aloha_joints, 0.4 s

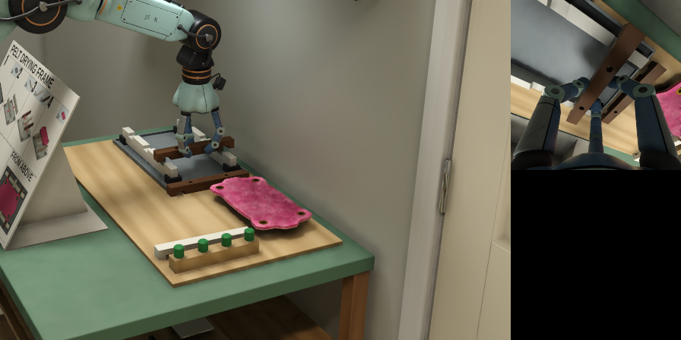R joints -4 64 44 3 67 93, 690 61 69, 1 6 -100, -2 -100 -6, 33, tips 0 -21 150, 23 14 148, -23 14 148. Torso joints 319. Base. Camera -69 -1434 732, 48 79 -39, 86 -51 3
[-0.066, 1.111, 0.772, 0.060, 1.171, 1.630, 0.23, 0.000, -0.021, 0.150, 0.023, 0.014, 0.148, -0.023, 0.014, 0.148, 0.319, 0.000, 0.000, 0.000]

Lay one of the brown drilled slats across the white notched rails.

[-0.072, 1.139, 0.733, 0.040, 1.198, 1.645, 0.13, 0.000, -0.016, 0.148, 0.022, 0.010, 0.147, -0.022, 0.011, 0.147, 0.319, 0.000, 0.000, 0.000]
